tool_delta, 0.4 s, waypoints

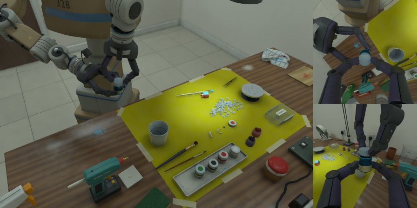R -124 434 541, 86 21 -46, -47 -1 -88, 23, tips 0 -19 145, 0 20 146. L -114 392 533, -18 98 10, 98 18 -1, 25, tips 0 21 145, 0 -21 146. Camera 1396, 1 68 73, 100 -1 0

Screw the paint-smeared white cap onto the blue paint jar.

R500500500500500500485t500523489i500466483 L499501502500499470485t500485494i500522492
